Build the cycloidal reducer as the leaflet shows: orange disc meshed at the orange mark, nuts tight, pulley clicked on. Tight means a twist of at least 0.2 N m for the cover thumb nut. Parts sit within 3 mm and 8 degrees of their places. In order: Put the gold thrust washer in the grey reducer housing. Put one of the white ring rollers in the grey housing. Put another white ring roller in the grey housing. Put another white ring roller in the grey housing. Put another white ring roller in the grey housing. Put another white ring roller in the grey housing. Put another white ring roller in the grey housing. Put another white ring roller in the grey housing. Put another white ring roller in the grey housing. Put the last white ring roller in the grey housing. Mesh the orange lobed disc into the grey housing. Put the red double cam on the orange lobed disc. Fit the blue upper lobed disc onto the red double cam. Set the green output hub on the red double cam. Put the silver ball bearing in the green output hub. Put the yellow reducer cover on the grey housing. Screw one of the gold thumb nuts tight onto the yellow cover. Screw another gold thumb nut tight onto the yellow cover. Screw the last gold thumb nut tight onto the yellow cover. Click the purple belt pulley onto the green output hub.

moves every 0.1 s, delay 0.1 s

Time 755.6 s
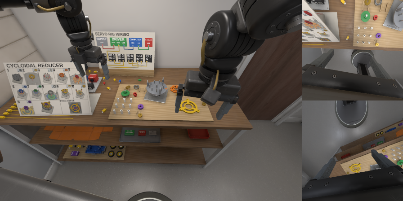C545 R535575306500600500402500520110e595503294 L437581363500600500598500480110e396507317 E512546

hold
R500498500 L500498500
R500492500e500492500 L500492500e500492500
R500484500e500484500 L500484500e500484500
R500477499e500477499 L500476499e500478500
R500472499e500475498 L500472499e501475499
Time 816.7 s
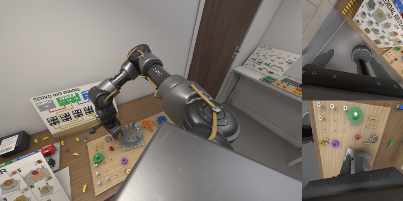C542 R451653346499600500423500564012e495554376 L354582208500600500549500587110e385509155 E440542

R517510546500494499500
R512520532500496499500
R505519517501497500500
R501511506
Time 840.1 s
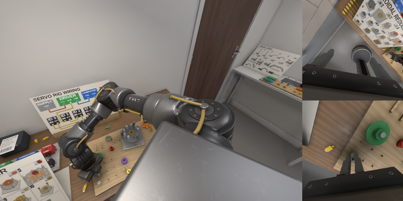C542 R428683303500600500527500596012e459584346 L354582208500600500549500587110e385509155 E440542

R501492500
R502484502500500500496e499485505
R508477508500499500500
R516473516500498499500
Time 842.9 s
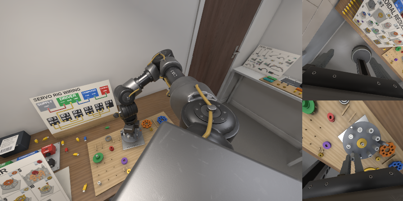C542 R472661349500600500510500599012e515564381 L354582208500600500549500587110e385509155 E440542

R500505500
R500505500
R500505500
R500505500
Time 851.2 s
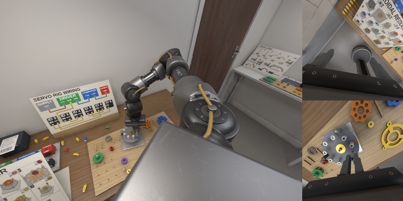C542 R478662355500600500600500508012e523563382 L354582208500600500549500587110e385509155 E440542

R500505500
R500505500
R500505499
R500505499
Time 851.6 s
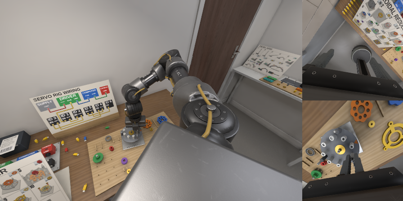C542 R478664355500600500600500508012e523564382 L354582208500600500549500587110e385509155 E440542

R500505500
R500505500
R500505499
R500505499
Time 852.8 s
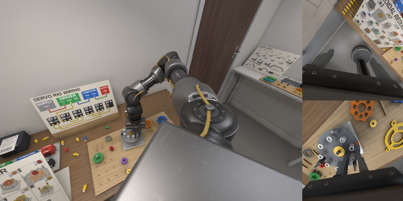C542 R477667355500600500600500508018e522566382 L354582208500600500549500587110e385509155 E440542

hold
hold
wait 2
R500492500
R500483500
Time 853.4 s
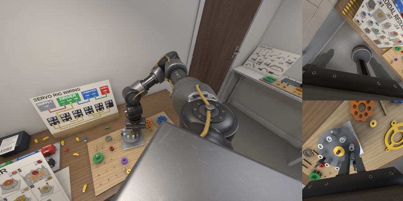C542 R478666355500600500600500508018e522566382 L354582208500600500549500587110e385509155 E440542

R500474500
R502472501500498500519
R505479511500488500500
R508489522500477500540
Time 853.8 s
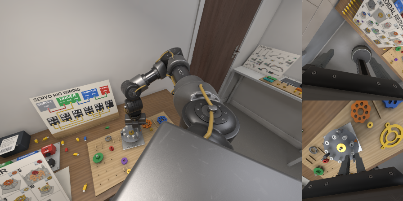C542 R479656358500600500598500518032e526561383 L354582208500600500549500587110e385509156 E440542

R512500532500467500535
R515507539500460500540
R517510542500456500528
R517512541500455500526
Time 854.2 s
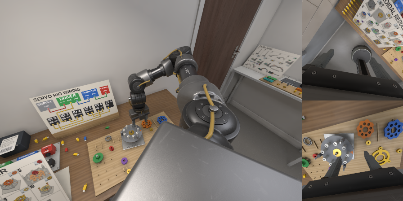C542 R484659373500600499574501568089e536560382 L354582208500600500549500587110e385509155 E440542

R516521538500458500500e509502499
R514531535501462500500
R511538527501471500500
R508541520501479500500
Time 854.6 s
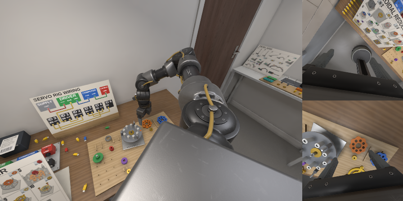C542 R489670385500600499538500593094e537563382 L354582208500600500549500587110e385509155 E440542

R504533512500487501500
R503521506500492501500
R501509502
R500503500501499500500
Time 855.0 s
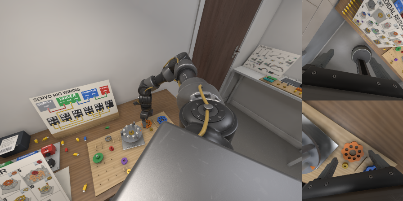C542 R490680389500600499525501597094e535567382 L354582208500600500549500587110e385509155 E440542

hold
hold
hold
R501503500
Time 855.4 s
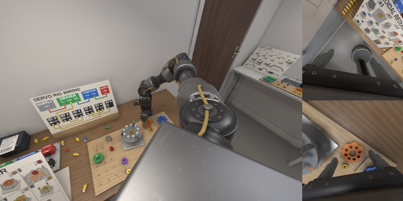C542 R490680389500600500525500597094e534567382 L354582208500600500549500587110e385509155 E440542

R501507500
R500512499
R500515499
R500513500
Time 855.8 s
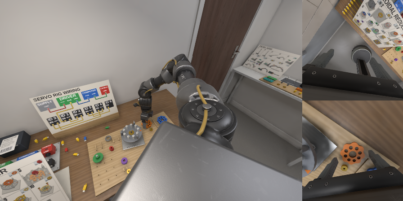C542 R490685389500600500525500597094e533570382 L354582208500600500549500587110e385509155 E440542

R500509500
R500504500
hold
hold
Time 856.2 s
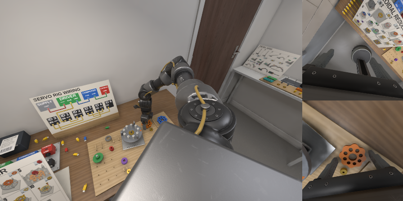C542 R490686389500600500525500597094e532571381 L354582208500600500549500587110e385509155 E440542

R500500500500500500475
hold
hold
hold
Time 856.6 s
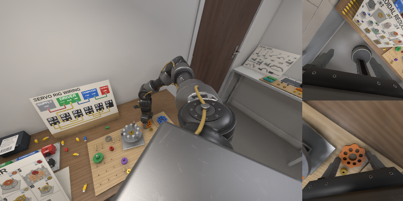C542 R490686389500600500525500597075e532571381 L354582208500600500549500587110e385509155 E440542

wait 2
R500498500500500500492
R500492500
R500483500
R498473498500501500500
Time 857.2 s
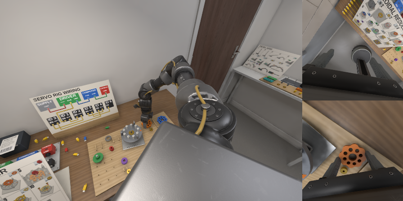C542 R490683389500600500525500597075e533570381 L354582208500600500549500587110e385509155 E440542

R496464494
R491455489500503500500
R486449483500504500500e507478501
R482451476499506499500e496479502
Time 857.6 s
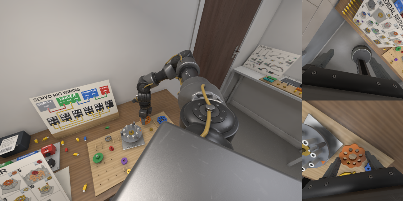C542 R487666385499600500528500596075e538562382 L354582208500600500549500587110e385509155 E440542

R476457469499507499500
R470474462500509499500
R465490457500510500500
R466507458499509500500
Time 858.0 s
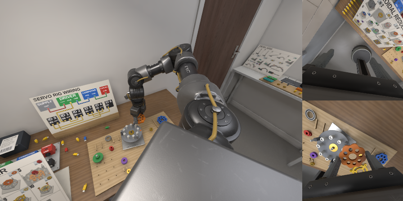C542 R476654370500600500540500592075e529558383 L354582208500600500549500587110e385509155 E440542

R472516465499508500500
R482519477
R491515487500503500500
R497508495
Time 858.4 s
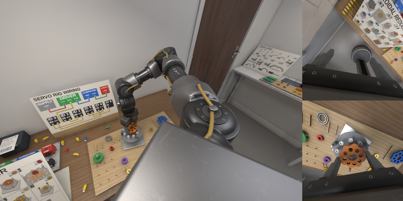C542 R468661359500600500547500588075e517562382 L354582208500600500549500587110e385509155 E440542

R500503499
hold
hold
hold
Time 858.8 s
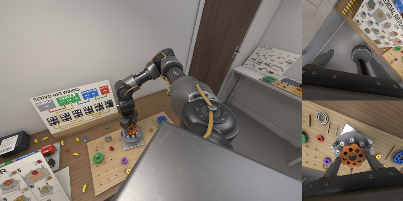C542 R468662359500600500547500588075e516563382 L354582208500600500549500587110e385509155 E440542

R500500500
R500501500
R500502500e499499500
R500503500e498498500
R500504500
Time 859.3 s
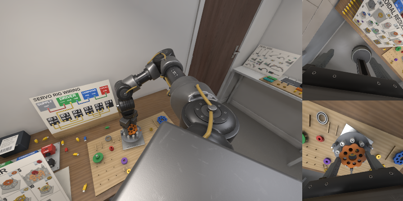C542 R468663360500600500547500588075e515563381 L354582208500600500549500587110e385509155 E440542

R500504499
R500503500
hold
hold
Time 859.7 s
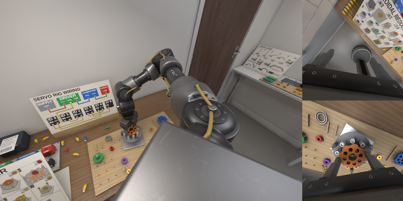C542 R468664360500600500547500588075e515563381 L354582208500600500549500587110e385509155 E440542

hold
R500500499500500500514
R500500499500500500506
hold
hold
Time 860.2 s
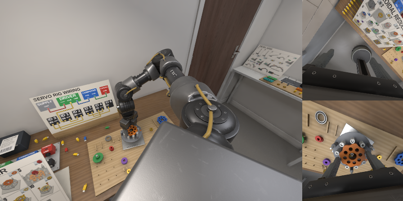C542 R468664359500600500547500588089e515563381 L354582208500600500549500587110e385509155 E440542

hold
hold
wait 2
R500492500
R500483500500500500495
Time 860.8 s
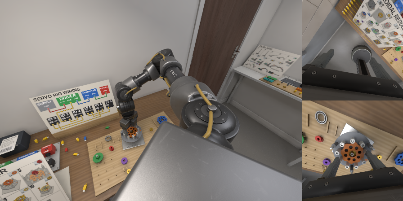C542 R468664359500600500547500588081e515563381 L354582208500600500549500587110e385509155 E440542

R495476497
R487476491500500500477
R471484482
R458494473500500500479
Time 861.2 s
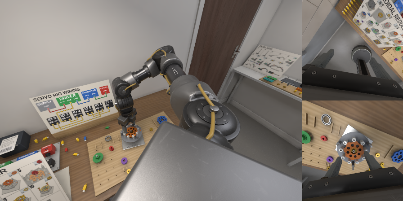C542 R464655357500600500547500588058e510558381 L354582208500600500549500587110e384509155 E440542

R449501468
R449506468500499500493e442504481
R459520473e450511480
R470535480500500500500
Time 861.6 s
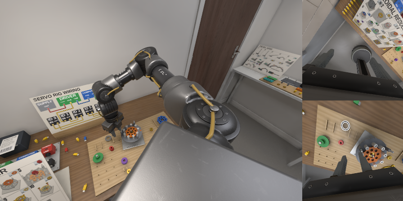C542 R444658344500600500546500589037e489561374 L354583208500600500549500587110e385509155 E440542

R481545487
R487545492
R493536496
R496523498
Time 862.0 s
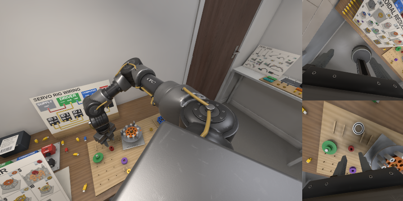C542 R437673339501600500547500588037e480572367 L354582208500600500549500587110e385509155 E440542

R498511499
hold
hold
hold
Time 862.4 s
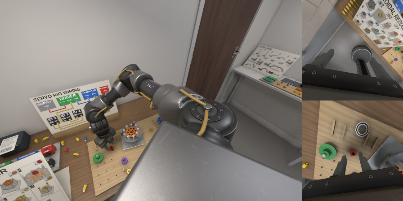C542 R436677339500600500547500588037e479574367 L354582208500600500549500587110e385509155 E440542

hold
R501504500
R501509501
R501514501
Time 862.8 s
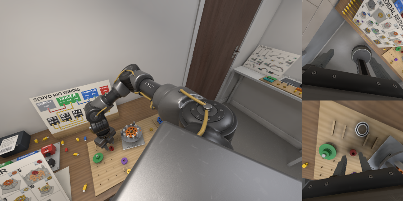C542 R437679339500600500547500588037e479576367 L354582208500600500549500587110e385509155 E440542

R501517501
R500515500
R500510500500500500482
R500505500
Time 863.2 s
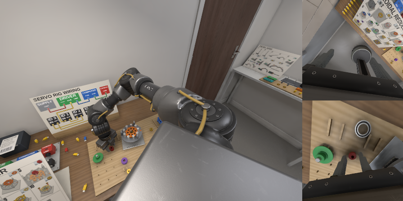C542 R437684339500600500547500588037e479579365 L354582208500600500549500587110e385509155 E440542

hold
hold
R500499500
R501491500500500500494
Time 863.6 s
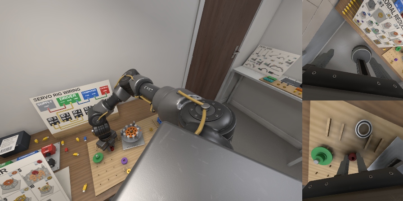C542 R437685339500600500547500588023e479580365 L354582208500600500549500587110e385509155 E440542

R502480501500498500500
R509465506500493500500
R516453510500487500500e517462517
R522445515500483500500
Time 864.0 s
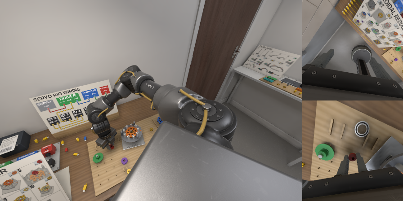C542 R439675341500600500541500591023e483570370 L354582208500600500549500587110e385509155 E440542

R527444517500480499500
R535456522499474499500
R542472527499468499500
R546496529500465499500
